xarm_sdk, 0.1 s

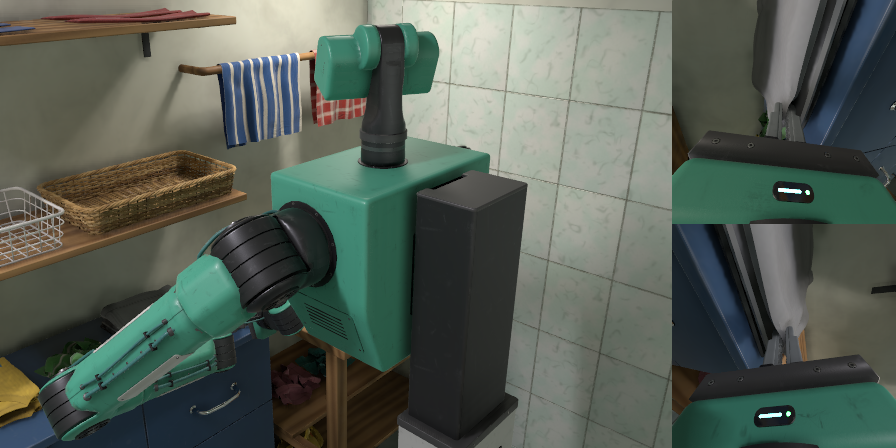R 604 -94 51, 94 1 -34, 34 0 94, 6. L 604 104 51, 94 0 -34, -34 -1 -94, 6. Base. Camera -582 781 894, 64 -67 -38, -73 -69 0
right.set_servo_cartesian([603.7, -94.2, 51.1, 109.7, -0.4, 90.8])
right.set_gripper_position(50)
left.set_servo_cartesian([604.5, 103.9, 50.6, -109.7, -0.2, -89.6])
left.set_gripper_position(49)
base.move(0.0, 0.0, 0.0)

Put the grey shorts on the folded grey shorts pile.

right.set_servo_cartesian([603.6, -94.1, 52.1, 109.8, -0.4, 90.8])
right.set_gripper_position(88)
left.set_servo_cartesian([604.4, 104.0, 51.6, -109.8, -0.2, -89.6])
left.set_gripper_position(170)
base.move(-0.1, 0.0, 0.0)
